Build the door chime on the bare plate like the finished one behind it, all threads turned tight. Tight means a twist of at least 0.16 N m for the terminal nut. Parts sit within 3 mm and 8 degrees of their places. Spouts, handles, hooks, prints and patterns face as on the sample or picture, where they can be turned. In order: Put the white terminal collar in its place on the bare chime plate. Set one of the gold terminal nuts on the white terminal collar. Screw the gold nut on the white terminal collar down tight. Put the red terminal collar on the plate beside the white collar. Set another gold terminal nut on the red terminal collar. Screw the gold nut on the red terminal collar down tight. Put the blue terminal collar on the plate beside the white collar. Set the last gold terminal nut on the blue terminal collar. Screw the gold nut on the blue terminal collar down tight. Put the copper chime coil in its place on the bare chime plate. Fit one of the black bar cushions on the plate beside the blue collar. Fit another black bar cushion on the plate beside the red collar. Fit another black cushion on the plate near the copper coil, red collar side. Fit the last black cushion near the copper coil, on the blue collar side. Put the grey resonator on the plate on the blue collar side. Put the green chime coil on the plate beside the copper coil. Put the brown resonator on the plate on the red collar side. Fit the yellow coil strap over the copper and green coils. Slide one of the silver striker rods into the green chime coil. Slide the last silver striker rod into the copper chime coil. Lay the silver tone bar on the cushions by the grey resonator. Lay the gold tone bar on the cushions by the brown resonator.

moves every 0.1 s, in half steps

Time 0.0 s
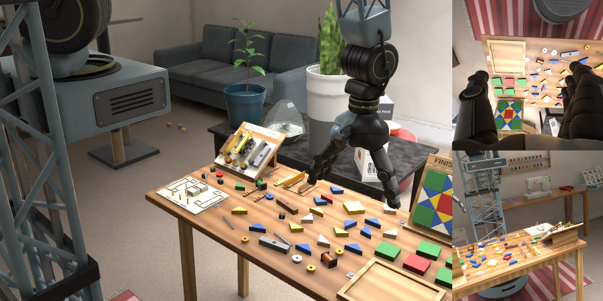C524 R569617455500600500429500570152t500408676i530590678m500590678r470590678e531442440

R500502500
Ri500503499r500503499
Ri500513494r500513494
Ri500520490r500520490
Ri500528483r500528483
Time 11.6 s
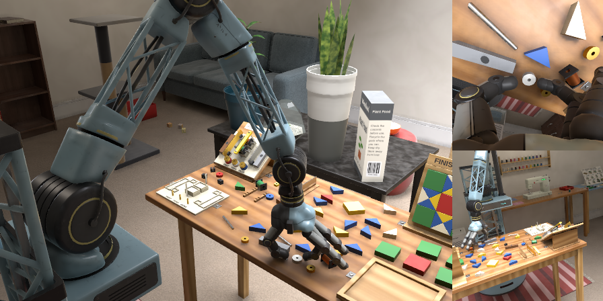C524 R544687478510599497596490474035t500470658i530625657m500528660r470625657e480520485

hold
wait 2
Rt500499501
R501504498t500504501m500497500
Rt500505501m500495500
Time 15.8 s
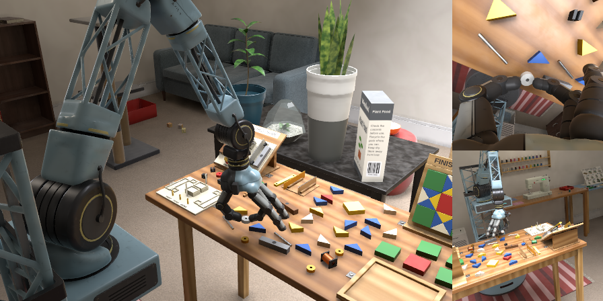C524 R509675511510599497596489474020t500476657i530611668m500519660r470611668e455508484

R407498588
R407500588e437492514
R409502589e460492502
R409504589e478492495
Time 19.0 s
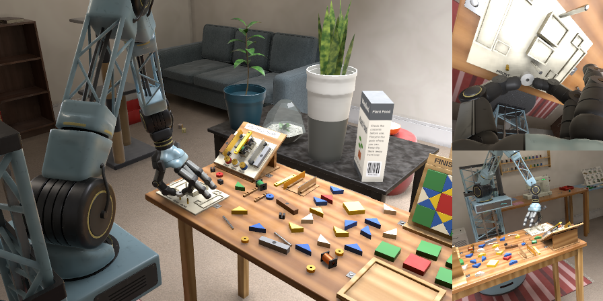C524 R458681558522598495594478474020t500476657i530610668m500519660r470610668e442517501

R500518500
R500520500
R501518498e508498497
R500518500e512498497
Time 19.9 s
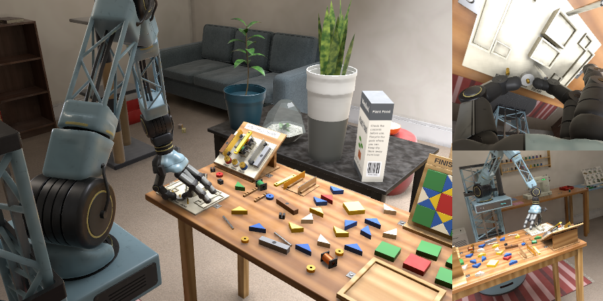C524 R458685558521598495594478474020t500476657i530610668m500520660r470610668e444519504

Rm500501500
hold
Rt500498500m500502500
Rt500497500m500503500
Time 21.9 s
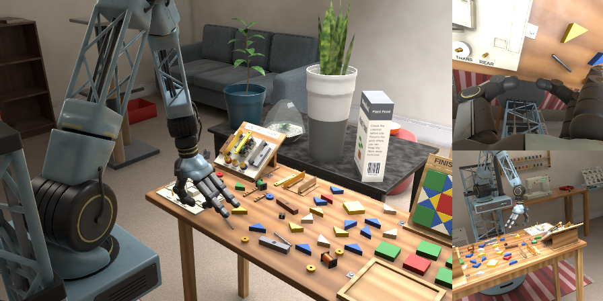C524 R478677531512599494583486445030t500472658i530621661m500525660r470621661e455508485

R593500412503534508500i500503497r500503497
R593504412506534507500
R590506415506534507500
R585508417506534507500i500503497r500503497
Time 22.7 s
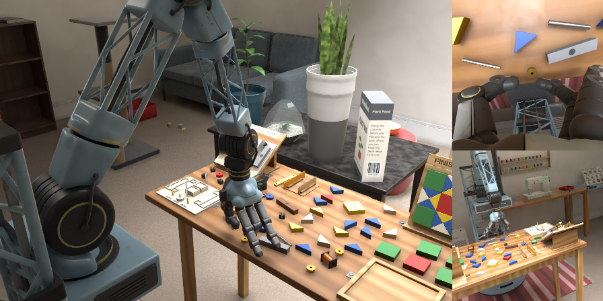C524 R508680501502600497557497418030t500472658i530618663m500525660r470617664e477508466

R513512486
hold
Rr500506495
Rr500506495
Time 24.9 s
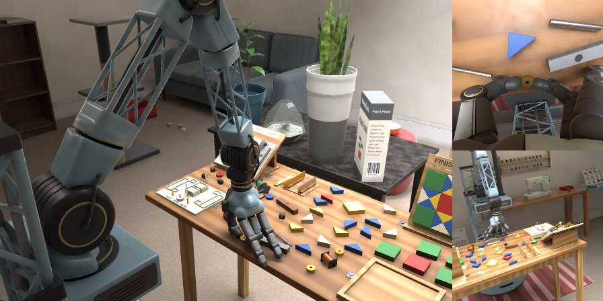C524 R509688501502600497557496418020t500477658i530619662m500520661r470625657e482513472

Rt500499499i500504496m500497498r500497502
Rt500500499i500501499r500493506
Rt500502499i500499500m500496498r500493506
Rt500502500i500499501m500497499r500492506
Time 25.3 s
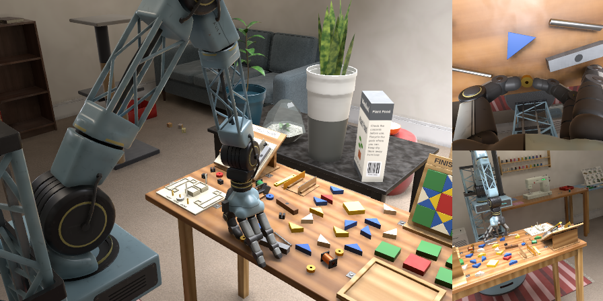C524 R509688501503600497557496418019t500476657i530615665m500518659r470618662e482513472

Rr500493505
Rr500494504
Rr500496503
hold
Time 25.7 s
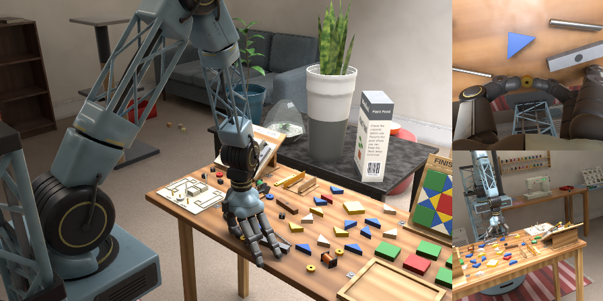C524 R509688501503600497557496418019t500476657i530616664m500519660r470611667e482513472

R500500500
R500498500
R500494500
R500490500
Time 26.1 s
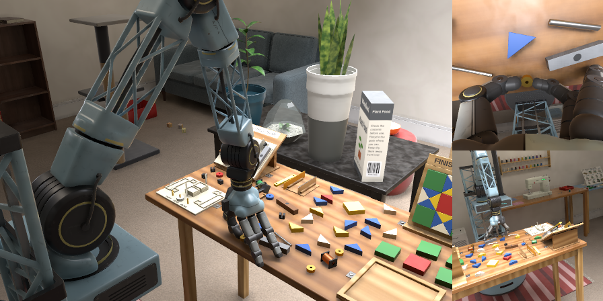C524 R509687501503600497557496418019t500476657i530617664m500518660r470610668e481512471

R496472505
R488456512
R469454535500484500500
R447468560499464502500
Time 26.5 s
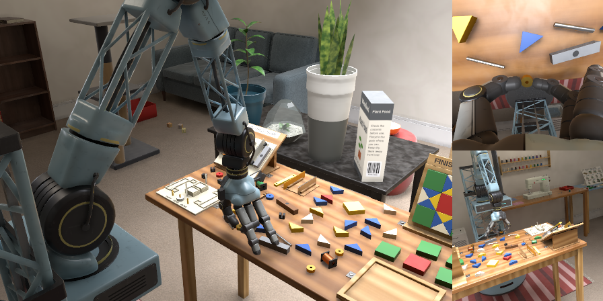C524 R505679505503600497563496422019t500476657i530617664m500519660r470610668e476508468

R426482583499450502500
R415488594500446500500e461488514
R410490596500444500500
R412494597500444500500
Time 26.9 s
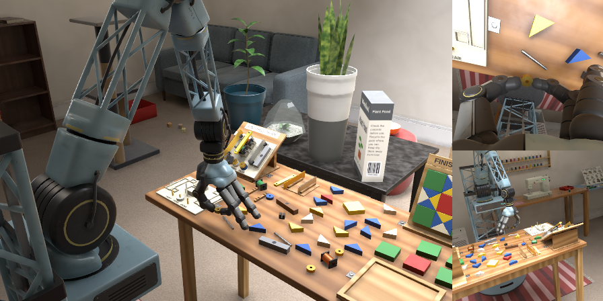C524 R489676524504600498587496451018t500476657i530617664m500518660r470610668e469507473

R411498598499444502500
R411502598501444503500t500502499
R413504597502446501500i500499500r500499501e484510530
R412506595502446501500i500499501r500498501e488514532
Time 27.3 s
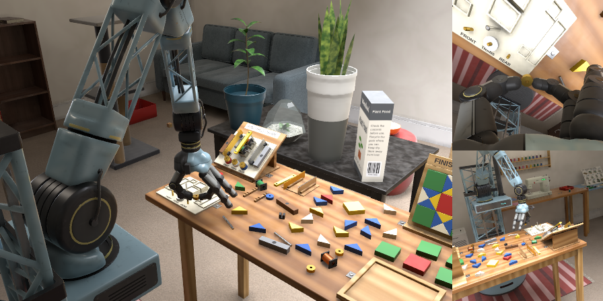C524 R471676543504600499599496488018t500476657i530615665m500518660r470610668e464510482

R417506588500446500500
R429510578501448503500i500497502
R449518556502466501500i500499501
R469526535502486501500
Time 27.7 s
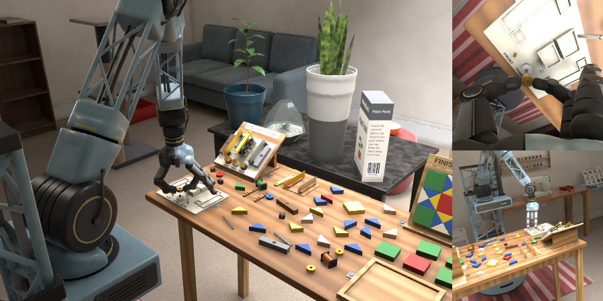C524 R458678557504600500598496518018t500477657i530612668m500518660r470608669e463515491

R485522515
hold
hold
R500502500i500502498m500498500r500502499
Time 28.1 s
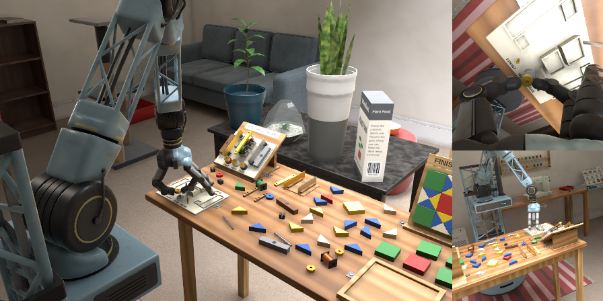C524 R457680559504600500598496517018t500477657i530614666m500518660r470608669e462517494

hold
hold
R508504497506500501500
R511504494513500501500
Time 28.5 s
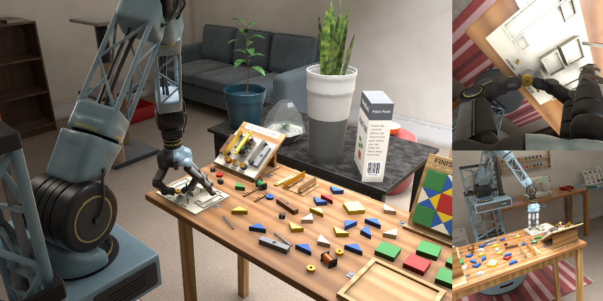C524 R458680559503600503598496517018t500477657i530611668m500518660r470610668e462517494

R511506494
R503508497
R499516502
R499516502
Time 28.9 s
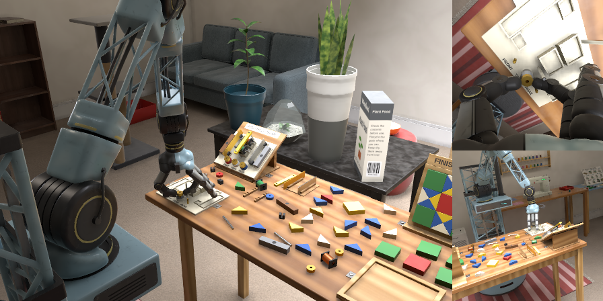C524 R458682558503600506598496517018t500477657i530611668m500518660r470610668e462516493

R500510500
hold
hold
R500504500500516500500
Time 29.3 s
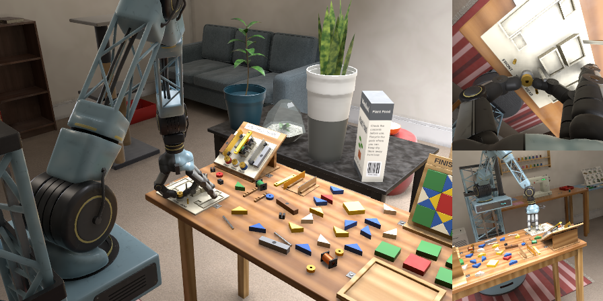C524 R458682558503600506599496517018t500477657i530611668m500518660r470610668e462517494

R501504498500532500500
R501502498500540500500e477486492
R501502498500542500500t500502500m500497499
R501502498500542500500
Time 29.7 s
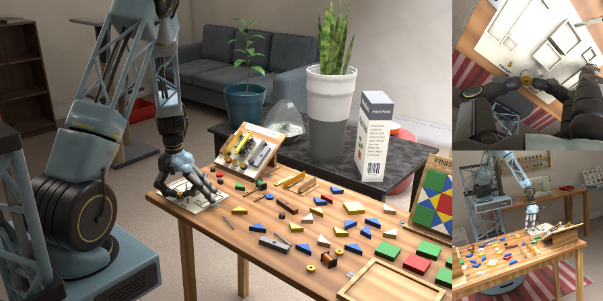C524 R458682558504600505599496489018t500476657i530611668m500517660r470610668e458516495

R498502499500538500500t500502500i500504497m500498499
R500502500500524500500t500501500i500502499m500499500
R500502500500510500500t500500499i500501500m500501500
Rt500499499
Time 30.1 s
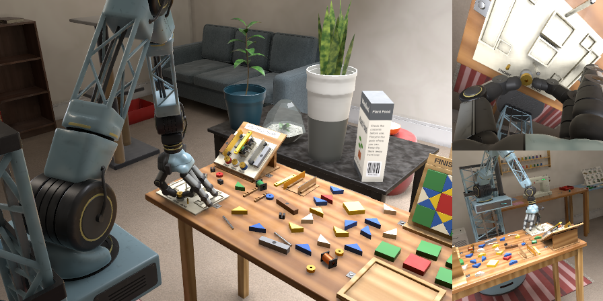C524 R458682558505600504597496474019t500476657i530612668m500518660r470610668e454516496

Rt500499500m500502500
Rt500498500m500502500
R500502500m500502500
R500500500499490502500t500498500
R499498502497480501500t500499500
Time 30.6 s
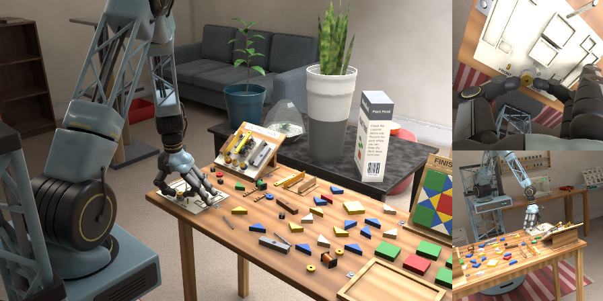C524 R458682558504600504598497479023t500474657i530611668m500520660r470610668e455516496

R499500502497472503500t500501500i500507495m500502500r500506495
R499502502497470503500r500510492
R499502502496468505500r500511492e539500480
R499500502496466505500t500501501i500505496r500508494
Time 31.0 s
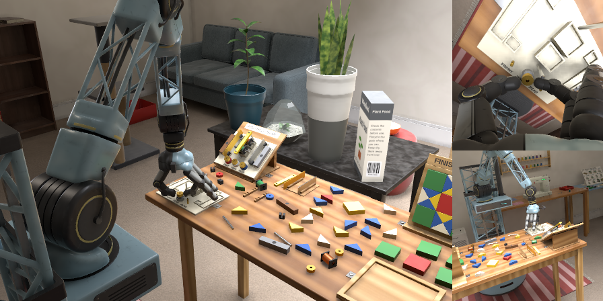C524 R458682558502600502600498500024t500475657i530616665m500522660r470621660e460517495

R499502502497470503500i500505496r500505496
R499504497497478503500i500505496
R500504480497488501500i500505496
R507502464i500505495
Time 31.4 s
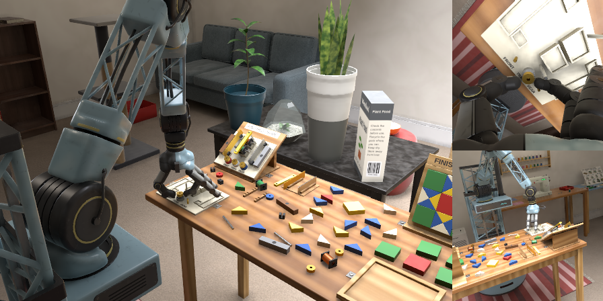C524 R458682556500600500599500514023t500476658i530621661m500522660r470624658e465518494

R520502469i500504496
R529502489i500505496
R521504507i500503497
R498502514i500504496
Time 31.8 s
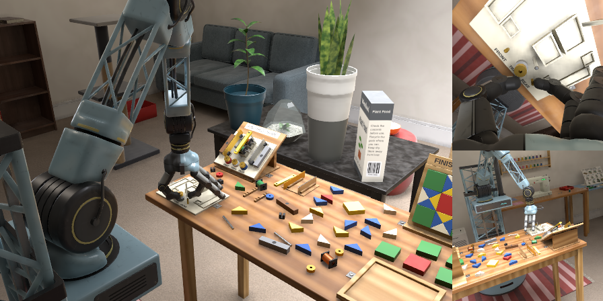C524 R462682554500600500599500514023t500476658i530623658m500522660r470624657e467517492

R486502522i500502498e500496496
R486502522
R492502523
R488502521
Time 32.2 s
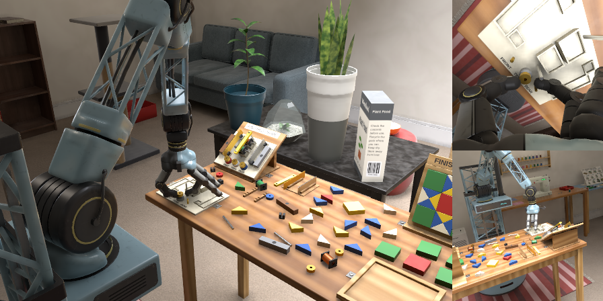C524 R459682558500600500599500514024t500475658i530625657m500522660r470624657e467519494

R486502518t500501499
R485502509
R484502493
R485502480
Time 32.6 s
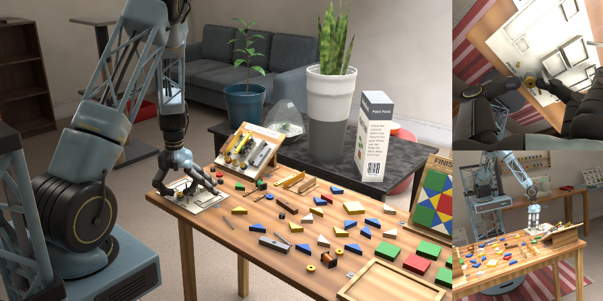C524 R456682559501600500599500514027t500476658i530625656m500526661r470624657e465519495

R487504475m500497499
R488504473m500494498
R485504478m500492497
R488504482m500491497
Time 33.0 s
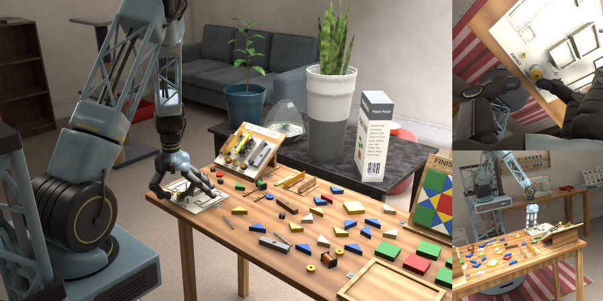C524 R454682554500600500599500513027t500476657i530625656m500526661r470624657e463517494

R525504489500502500500
R560502498m500493497
R551502507m500498499
R511502514m500502501
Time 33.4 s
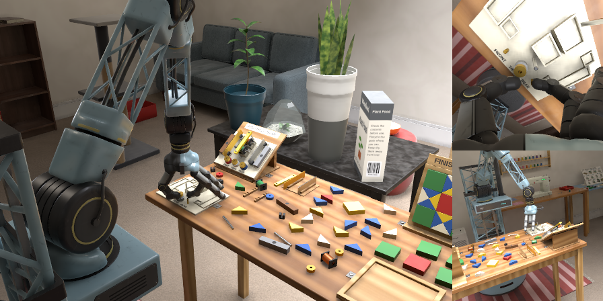C524 R462682554500600500599500512019t500476658i530625656m500518658r470624657e467517492

R485502520m500504502
R486502522
R490502524
R488504523t500501500
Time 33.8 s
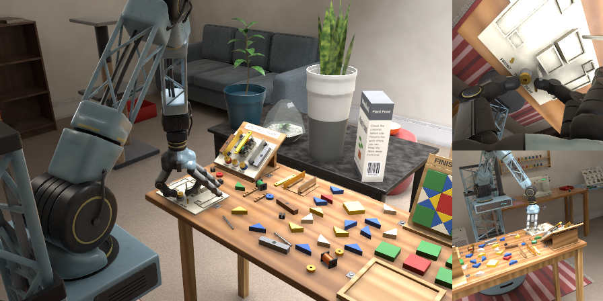C524 R459682558500600500599500513024t500475658i530625656m500522660r470624657e466518494

R485504515
R484504506
R484502493e496486483
R485502480e497482477
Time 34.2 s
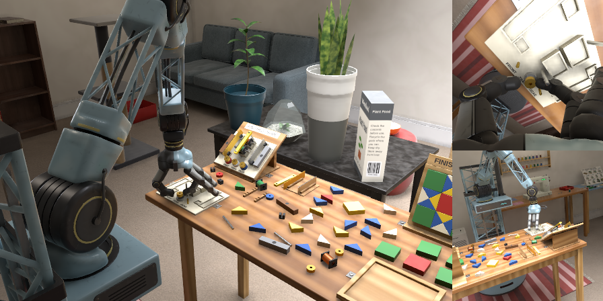C524 R456682559501600500599499512027t500476658i530625656m500526661r470624657e464519495

R487502475m500497499e495478476
R488502473e492478479
R485504478m500492498e488480482
R482504481m500491497
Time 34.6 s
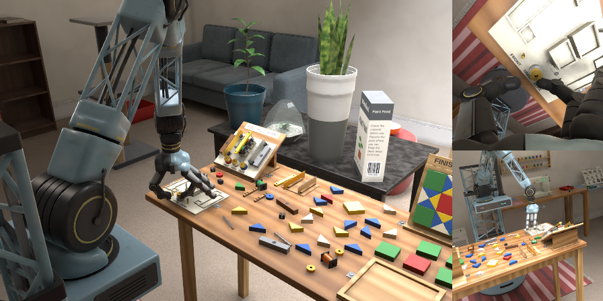C524 R454682554500600500599500512027t500476658i530625656m500526662r470624657e463517494

R485504489m500491497
hold
R498502499500500500500m500495498
hold
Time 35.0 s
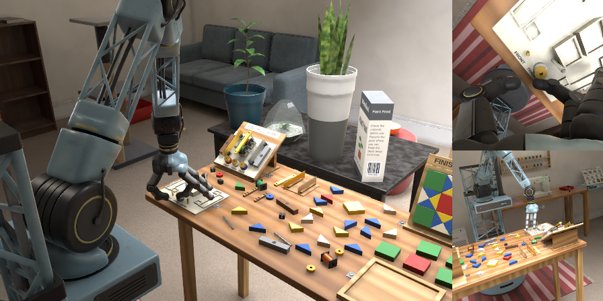C524 R453682553500600500599500512020t500476658i530625656m500519659r470624657e462516494

hold
R539504502m500500499
R569504502m500501500
R558504508m500503501
